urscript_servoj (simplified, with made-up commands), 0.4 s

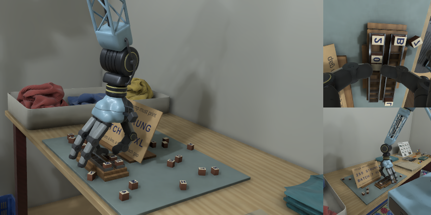R joints 31 41 30 127 -42 27 -162, 549 -9 54, -6 0 -100, -97 -24 6, 13, tips 0 -20 158, 30 100 174, 0 16 161, -30 100 174. Torso joints 515. Base. Camera 288 -922 443, 40 88 -25, 92 -39 8
servoj([0.5442, 0.7097, 0.5281, 2.2093, -0.7315, 0.4675, -2.8190])
rq_move(234)
set_thumb([0.000, -0.020, 0.158])
set_index([0.030, 0.100, 0.174])
set_middle([0.000, 0.016, 0.161])
set_ring([-0.030, 0.100, 0.174])
set_torso([0.515])
set_base([0.000, 0.000, 0.0000])

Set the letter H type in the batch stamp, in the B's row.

servoj([0.6412, 0.7119, 0.5698, 2.1119, -0.6603, 0.5545, -2.8661])
rq_move(229)
set_thumb([0.000, -0.021, 0.158])
set_index([0.030, 0.117, 0.163])
set_middle([0.000, 0.018, 0.160])
set_ring([-0.030, 0.118, 0.162])
